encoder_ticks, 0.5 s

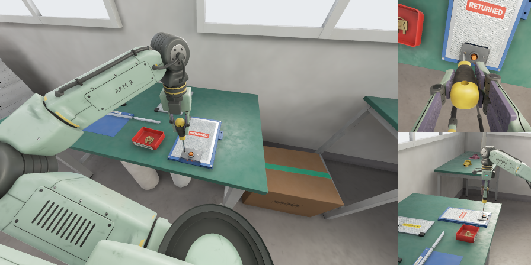R joints -90 106 64 119 -118 -103 133, 554 162 189, 1 0 -100, 20 -98 0, 31. Torso joints 561. Base. Head 13 47. Camera 233 18 530, 67 16 -73, 23 -97 0
1020,3256,2773,3407,711,874,3556,31,561,0,0,2048,2199,2581

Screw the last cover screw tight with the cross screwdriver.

1002,3318,2798,3399,674,923,3105,22,561,0,0,2048,2199,2581
